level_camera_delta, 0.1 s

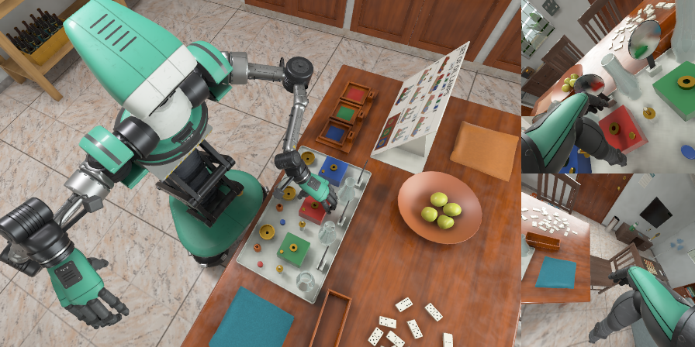R -378 657 98, 0 100 0, 53 0 -85, 96, tips 15 -12 123, 21 106 124, 4 106 125, -13 107 122, -28 104 102. L 82 1012 414, 0 100 0, -88 0 48, 96, tips 15 8 124, 21 -102 125, 4 -103 125, -12 -103 122, -28 -102 104. Base. Camera 1092, -9 88 47, 99 10 0

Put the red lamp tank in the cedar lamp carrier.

R500500500t500500500r500500500 L500512502500500500501t500500500i500499500m500500500r500500500l500499500 B500500500
